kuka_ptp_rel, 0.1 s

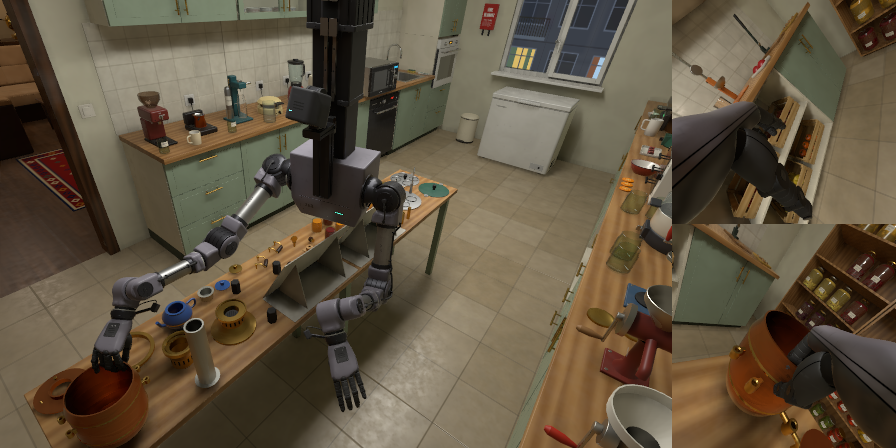R joints 55 10 44 31 -55 -34, 772 -314 166, 22 8 -97, 91 33 24, 0, tips 14 37 124, 20 48 124, 5 48 122, -11 51 123, -35 79 110. L joints 14 5 112 153 89 -158, 540 286 137, 4 25 -97, -83 -53 -17, 96, tips 15 12 123, 26 -105 124, 5 -106 125, -16 -106 122, -40 -102 103. Torso joints 427. Base. Camera 1115 487 1117, -77 -33 -55, -41 91 4

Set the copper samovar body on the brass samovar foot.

R: PTP_REL {A1 0.06, A2 0.00, A3 -0.10, A4 0.01, A5 0.04, A6 -0.04}
R: SET_index({index_x 0.1, index_y -1.1, index_z -1.0})
R: SET_middle({middle_x 0.0, middle_y -1.1, middle_z 0.6})
